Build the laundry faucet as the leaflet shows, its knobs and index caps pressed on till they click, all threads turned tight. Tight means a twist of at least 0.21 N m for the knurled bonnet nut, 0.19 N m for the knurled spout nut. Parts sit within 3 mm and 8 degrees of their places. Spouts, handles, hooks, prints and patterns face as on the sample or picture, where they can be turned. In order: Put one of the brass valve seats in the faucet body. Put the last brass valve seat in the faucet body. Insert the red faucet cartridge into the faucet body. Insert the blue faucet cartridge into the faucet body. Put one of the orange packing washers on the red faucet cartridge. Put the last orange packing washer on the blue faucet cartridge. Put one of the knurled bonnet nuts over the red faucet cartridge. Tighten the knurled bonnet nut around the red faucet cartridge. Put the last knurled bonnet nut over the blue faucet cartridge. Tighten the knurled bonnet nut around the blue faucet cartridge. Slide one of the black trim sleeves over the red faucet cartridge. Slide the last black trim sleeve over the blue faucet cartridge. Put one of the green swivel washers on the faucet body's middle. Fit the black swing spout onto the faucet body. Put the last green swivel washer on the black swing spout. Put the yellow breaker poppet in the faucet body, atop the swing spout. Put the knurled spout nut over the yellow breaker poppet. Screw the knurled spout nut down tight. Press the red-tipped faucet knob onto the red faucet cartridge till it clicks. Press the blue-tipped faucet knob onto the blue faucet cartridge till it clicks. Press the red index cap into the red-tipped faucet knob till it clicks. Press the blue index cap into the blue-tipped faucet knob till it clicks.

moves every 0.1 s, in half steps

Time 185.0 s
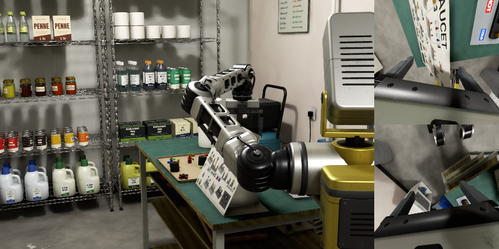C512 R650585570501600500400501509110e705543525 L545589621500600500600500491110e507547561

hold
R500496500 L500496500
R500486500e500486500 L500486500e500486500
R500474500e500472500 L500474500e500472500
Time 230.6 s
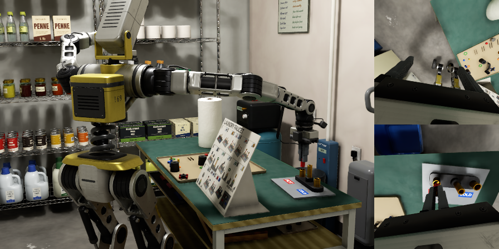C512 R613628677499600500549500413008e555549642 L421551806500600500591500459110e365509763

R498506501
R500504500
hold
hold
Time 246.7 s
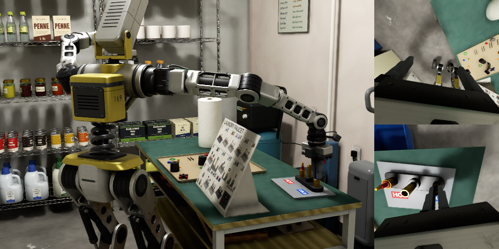C512 R618636646506600503549500413009e552548630 L421551807500600500591500459110e365509763

hold
hold
hold
R500492500
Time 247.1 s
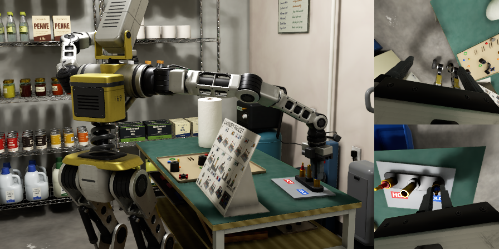C512 R618636646506600503549500413018e552548630 L421551806500600500591500459110e365509763

R501478502
R497462507
R491446512
R477446531500498500516
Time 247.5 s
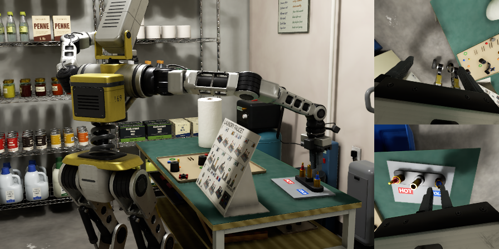C512 R617626648506600503550500413019e551546625 L421551806500600500591500459110e365509763

R458456554
R444470569499498503500
R434482576499498503500
R428492579499496503500
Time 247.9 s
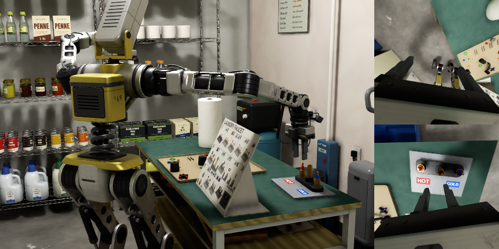C512 R604620664505600503551500414034e548545618 L421551807500600500591500459110e365509763

R426498578
R422504576499496503500
R420506572
R420506572501496502500
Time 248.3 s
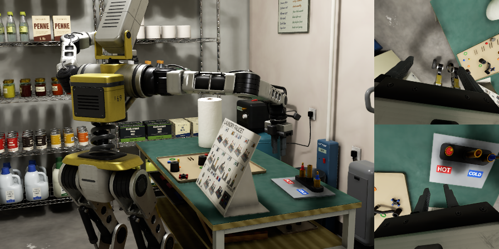C512 R586621680505600502554500416034e548544619 L421551806500600500591500459110e365509763

R419508571501496502500
R418510569
R418510566499498503500
R416512563499496503500
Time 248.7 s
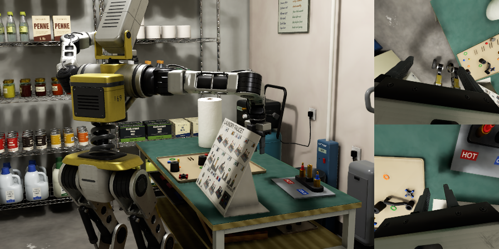C512 R568623695504600502556500417034e551545625 L421551806500600500591500459110e365509763

R415512564499496503500
R414512562e517498558 Le499500498
R413514560498496501500
R413514558
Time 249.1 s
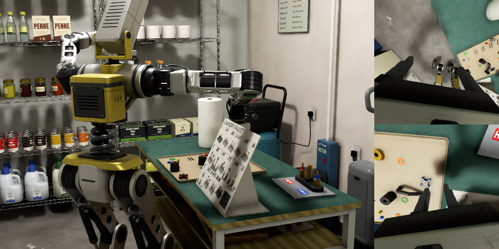C512 R549626708503600501558499419034e554545638 L421551806500600500591500459110e365509763

R409516555499498503500
R409516555501496502500
R408516553501496502500e498508585
R409518551499496503500e493508589
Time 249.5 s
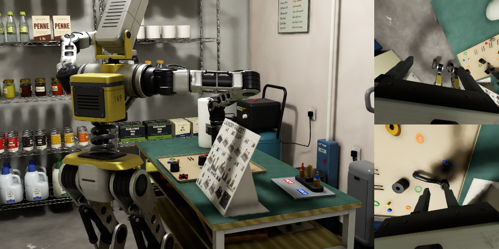C512 R528629719502600501560500420034e555547655 L421550806500600500591500459110e365509763

R407520547e487514590
R408522545498498501500e481516589
R406522541500496500500
R405524539501496502500
